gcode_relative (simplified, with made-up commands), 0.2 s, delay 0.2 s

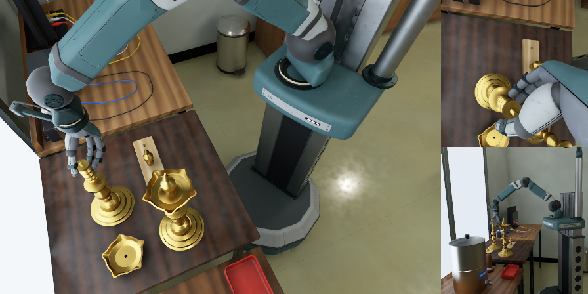R 605 -261 242, 56 22 -80, -74 -30 -60, 41, tips 15 18 124, 21 75 125, 4 75 125. Base. Camera 670 217 855, -43 -35 -83, -64 77 1

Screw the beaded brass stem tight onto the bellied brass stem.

G91 G1 X1.8 Y-0.1 Z-0.1 A0.0 B0.2 C24.3 S41.5
